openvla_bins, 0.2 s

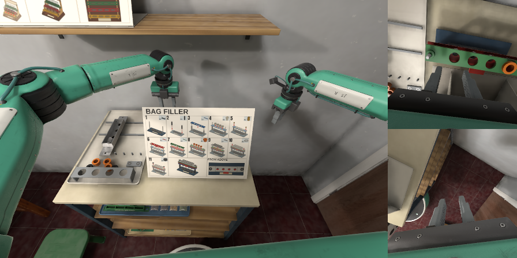R 370 -44 692, 0 69 73, 80 -43 41, 27. L -119 -102 720, 0 69 73, 100 2 -2, 43. Base. Camera 627, 0 -69 -72

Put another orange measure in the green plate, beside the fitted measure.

128 128 128 128 128 128 63 92 139 128 127 126 127 100 128 128 128
